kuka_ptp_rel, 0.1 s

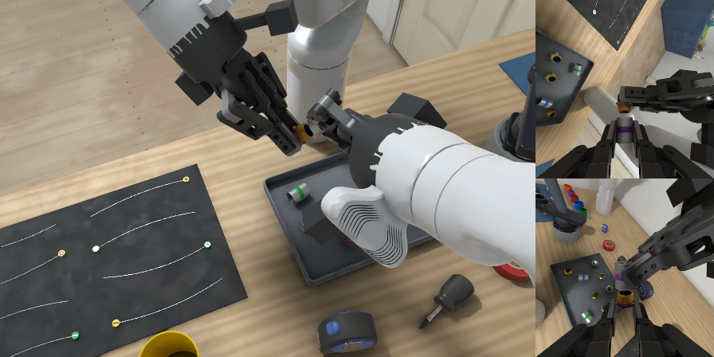R joints 67 -38 96 137 -9 55 140, 254 -306 222, 11 74 -66, 92 17 34, 21. L joints 31 44 -29 83 -45 55 -13, 253 -252 251, -55 -62 -56, 5 -70 72, 22. Camera 568 -180 664, -48 -22 -85, -40 92 -2

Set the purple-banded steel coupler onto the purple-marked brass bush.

R: GRIP(0.2)
L: PTP_REL {A1 0.12, A2 0.28, A3 0.05, A4 -0.24, A5 0.06, A6 -0.05, A7 0.02}
L: GRIP(0.0)
